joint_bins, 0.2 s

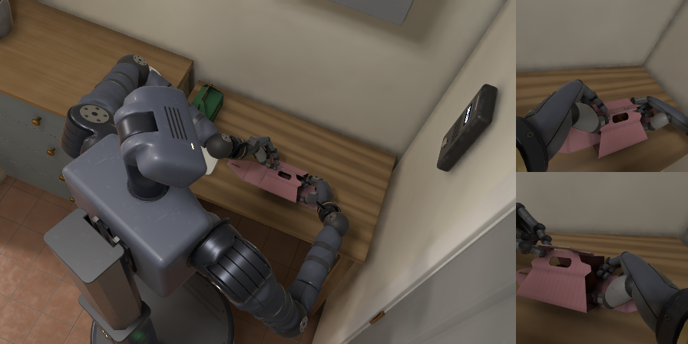R joints 12 23 -19 83 71 -47 -7, 530 -111 18, -9 66 -75, 96 25 11, 32, tips 16 24 124, 24 71 126, 6 70 125, -10 40 66, -21 39 59. L joints 61 33 -102 110 0 -55 147, 501 -10 97, 19 -69 -70, -94 -32 7, 0, tips 16 -35 123, 17 -53 124, 6 -44 68, -10 -40 60, -21 -40 55. Torso joints 768. Base. Camera -218 -401 1448, 42 26 -87, 67 -74 10

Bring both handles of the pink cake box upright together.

128 128 128 128 128 128 129 101 128 128 128 128 128 128 128 128 128 128 128 128 128 128 128 126 127 128 128 123 124 126 0 127 129 128 127 127 129 128 128 127 128 127 128 127 128 127 128 128 128 128
